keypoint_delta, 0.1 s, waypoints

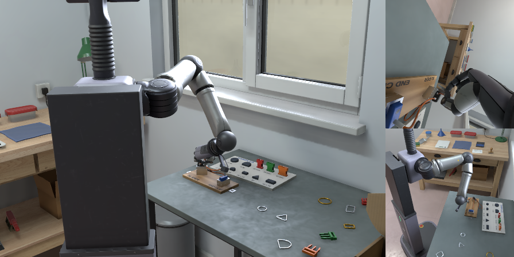R 31 640 1561, 14 69 70, -98 -1 21, 0, tips 14 31 91, 16 43 93, 5 38 52, -8 36 47. Base. Camera 742, -1 31 95, 100 2 0

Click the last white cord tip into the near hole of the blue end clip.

R532519479493459535492459533t502515491i503486489m500500500r500500500 B500500500
